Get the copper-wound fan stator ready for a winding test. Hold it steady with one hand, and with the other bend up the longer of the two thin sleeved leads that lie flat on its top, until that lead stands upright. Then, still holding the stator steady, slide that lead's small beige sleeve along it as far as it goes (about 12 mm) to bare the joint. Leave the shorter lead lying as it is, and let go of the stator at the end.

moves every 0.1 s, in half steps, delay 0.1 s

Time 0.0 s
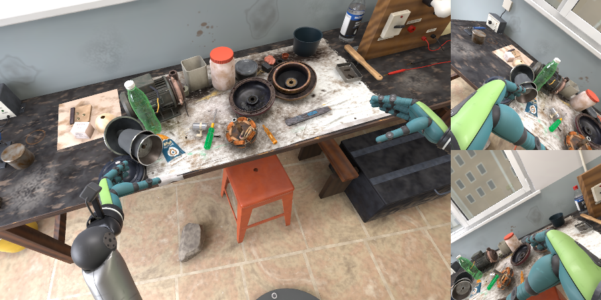C554 R587624361407532519513481597096t515488623i521606624m504606625r487607622l472604602e666635255 L436636334552543574585484450096t515512623i521394624m504394625r487393622l472396602e470654220

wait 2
Li501500500r500511501l500502501
Li502500500m501500500r500542494l502524507
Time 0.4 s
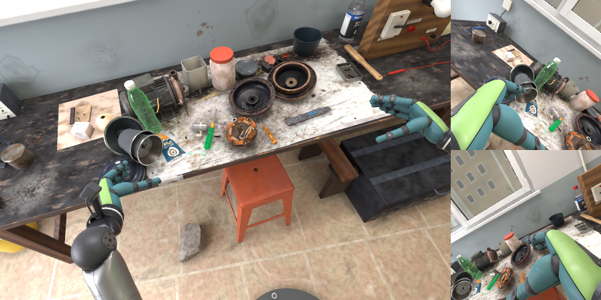C554 R587624361407532519513481597096t515488623i521606624m504606625r487607622l472604602e666635255 L436636334552543574585484450096t515512623i521394624m504394625r487396622l472396603e470654220

Lm502500500r502563467l506554496
Lr503549448l507560468
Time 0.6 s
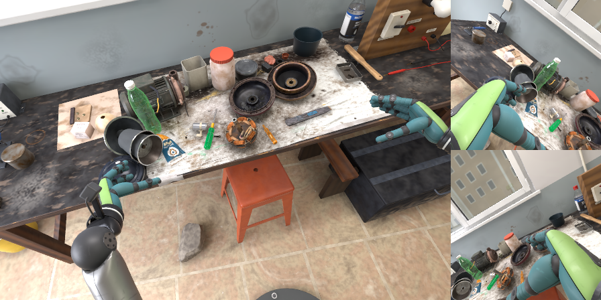C554 R587624361407532519513481597096t515488623i521606624m504606625r487607622l472604602e666635255 L436636334552543574585484450096t515512623i523395624m505394625r488440612l474426609e470654220

Li501500500r502521458l505536455
Ll501510466
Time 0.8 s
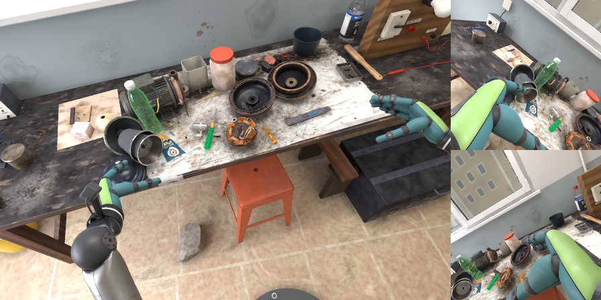C554 R587624361407532519513481597096t515488623i521606624m504606625r487607622l472604602e666635255 L436636334552543574585484450096t515512623i523395624m506394625r490461574l479462576e470654220

Ll500499485
Lr500500498
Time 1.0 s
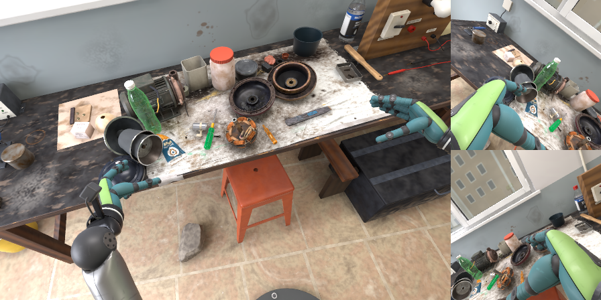C554 R587624361407532519513481597096t515488623i521606624m504606625r487607622l472604602e666635255 L436636334552543574585484450096t515512623i524395624m506394625r490461570l478462562e470654220

Rm500498500 Lr500500498l500499497
Ri498500500m500481499r500489501l500498501 Lr500500498
Ri496500500m500456485r500458494l502476507 Lr500500498
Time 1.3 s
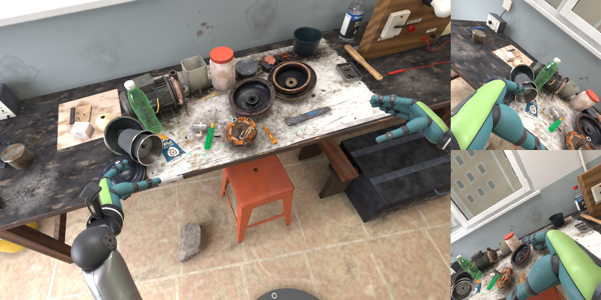C554 R587624361407532519513482597096t515488623i521606624m504604625r487606622l472604602e666635255 L436636334552543574585484450096t515512623i524395624m506394625r490461568l478461560e470654220

Ri495500500m502446462r502437467l506446496
Rm502461457r503451448l507440468 Lr500499499l501500500
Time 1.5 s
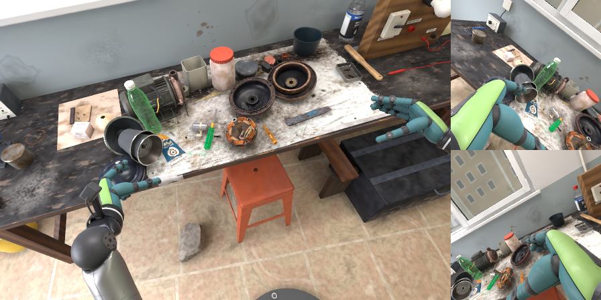C554 R587624361407532519513482597085t515488623i518605624m504570616r487575619l473587608e666635255 L436636334552543574585484450096t515512623i524395624m506394625r490461567l478461559e470654220

Ri498500500m502484471l505464455 Lr500499499
Rl501490466
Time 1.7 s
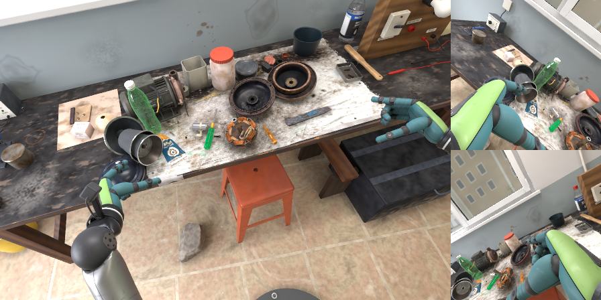C554 R587624361407532519513482597072t515488623i516604624m506545584r490540579l478540585e666635255 L436636334552543574585484450096t515512623i524395624m506394625r490460567l479461559e470654220

Rm500499494l500501485
Rm500500495r500500498 Li500502501
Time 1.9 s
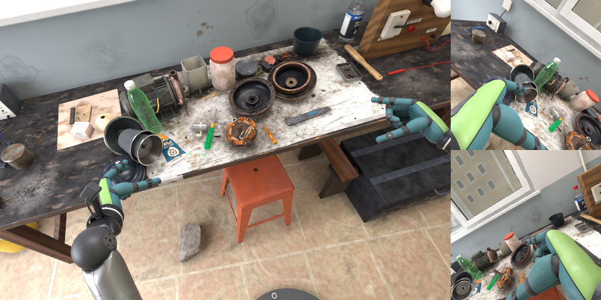C554 R587624361407532519513482597072t515488623i515605624m506544579r490539571l479538564e666635255 L436636334552543574585484450096t515512623i524395624m506394625r490460566l479461559e470654220

R490502503500498494500r500501496l500501497 L507502505501504504500t500494501i500509501m500506500
R475508510501496485500r500501496 L519506513505510510500t500489501i500514501m500512500
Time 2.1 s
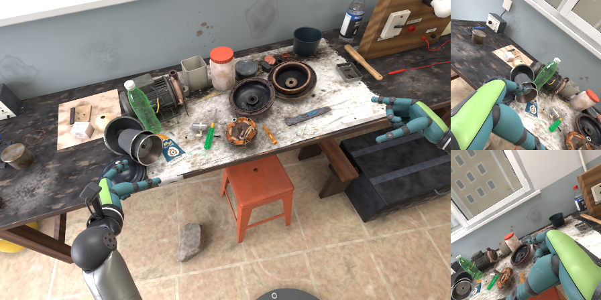C554 R587624361407533518513481597072t515488623i515606624m506544575r490539569l479539561e666635256 L436636334552543574585485449096t515512623i524396625m506394625r490460566l479461559e469654220

R460512516504494478500r500500498 L529512521507518517500t500488501i500512500m500512500
R452514517503490473500r500500499 L538514524507522522500t500488500i500510500m500512500
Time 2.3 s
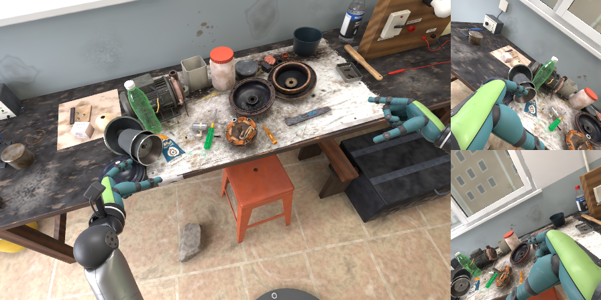C554 R584626362409539517510480597072t515488623i515606624m506544574r490540567l478539559e665636260 L439637336553544572583490445084t515504624i524407626m506403625r490460566l479461559e469653219

R446516519502490469500 L539514527509522522500t500488500i500511500m500512500
R444516520503490467500 L541514527511524523500t500487500i500511500m500512500
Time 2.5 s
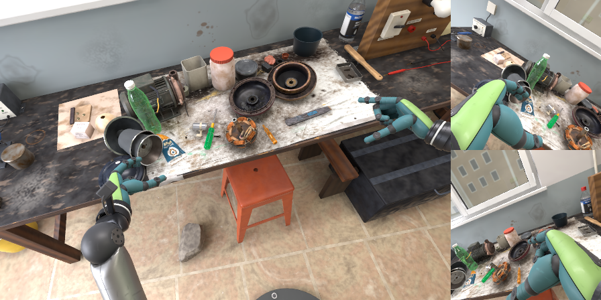C554 R578628364413548514504478597072t515488623i515606624m506544574r490540566l478539559e662637267 L443639338555547569578499438070t515496624i524413626m506410625r490460566l479461559e468653219

R442516520505490468500 L539514527510524525500t500488500i500511500m500512500
R445516519504490470500 L539514527510524525500t500489500i500505500m500511500
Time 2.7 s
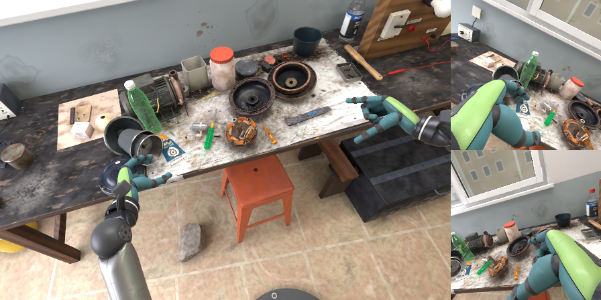C554 R572630366419558512497476597072t515488623i515606624m506544574r490540566l478539559e659638274 L447640341557550566572508431054t515488624i524420626m506418625r490460566l479461559e466652219

R445516519502490469500 L541514527509524522500t500497500i500505500m500505500
R442516520503490467500 L541514527509524522500t500498500m500503500
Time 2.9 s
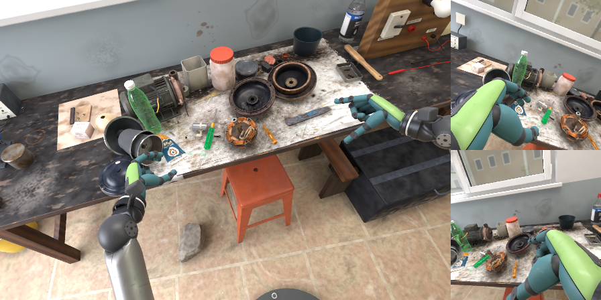C554 R567632368426567510491475596072t515488623i515606624m506544574r490540566l478539559e655638281 L452642344558553562564517425042t515482624i524424626m506425625r490460566l479461559e463651220

R443516518503490467500 L541514527510524525500t500501500
R443518518503490467500 L541514527510524525500t501490499i500505499m500506499r500500498l500500499
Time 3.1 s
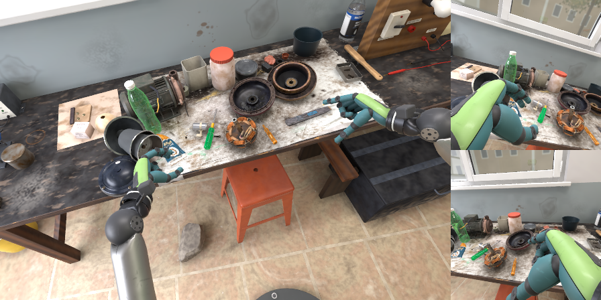C554 R560634370435575509484475596072t515488623i515606624m506544574r490540566l478539559e650638288 L456644347558556559556525421041t515482624i524427626m506426625r490460566l479461559e461650221

R443518518504490470500 L541514527509524522500t500498500i500501500m500501500r500500499l500501500
R440518519504490470500 L541512527509524522500t500493499i500503499m500503499l500500499
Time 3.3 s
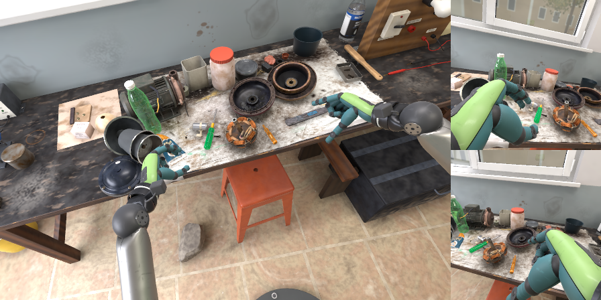C554 R555637372444582508478476595072t515488623i515606624m506544574r490540566l478539559e645638295 L461645350558559555546533417033t516478624i524429625m506429625r490460565l479461559e458649224

R440518519503488467500 L541516529508524524500t499502500i500498500m501498500r500500501l500500501
R443518518503490467500 L540518531510524525500
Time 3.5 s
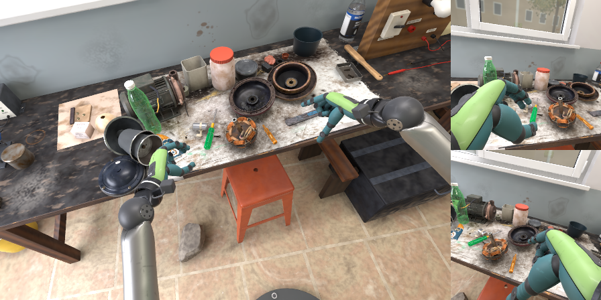C554 R548639374453588507471478593072t515488623i515606624m506544574r490540566l478539559e638636301 L465647353558563552535539415031t515476624i524430625m506429625r490460565l479461559e456648227

R442522520504490470500 L541522534511524523500m500498501e494494540
R440528519504490470500 L538528537509524522500e500496547
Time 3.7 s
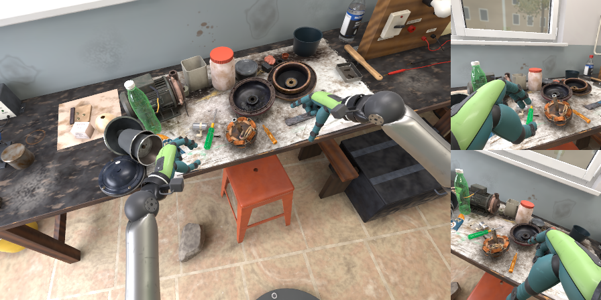C554 R543641376464593507465480592072t515488623i515606624m506544574r490540566l478539559e632635307 L470649357556566549523545414035t515478624i524428625m507428625r490460566l479461560e455647231

R441532522503490467500 L533536544508524524500
R441536524503490467500 L529546549510524525500
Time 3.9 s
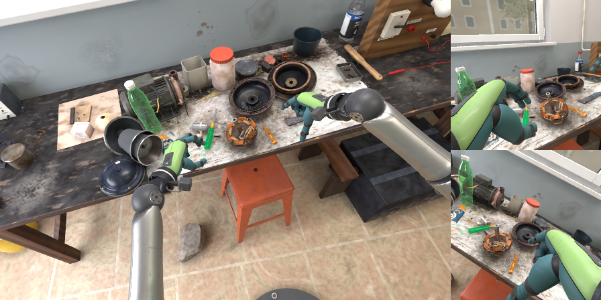C554 R537645378475597507459483590072t515488623i515606624m506544574r490540566l478539559e624633311 L474653361555570546511549413036t515479624i524428625m506427626r490460566l479461560e455647237

R439540523504490470500 L527554554510524525500
R441544524504490470500 L526558558508524524500
